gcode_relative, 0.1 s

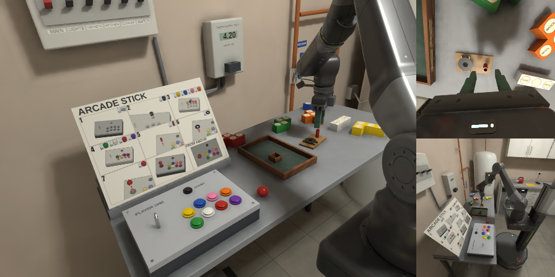R 509 -353 873, 0 0 -100, 36 -93 0, 43. Base. Camera -24 470 1305, 77 -45 -46, -54 -84 -9

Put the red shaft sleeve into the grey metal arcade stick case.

G91 G1 X0.1 Y0.0 Z-3.4
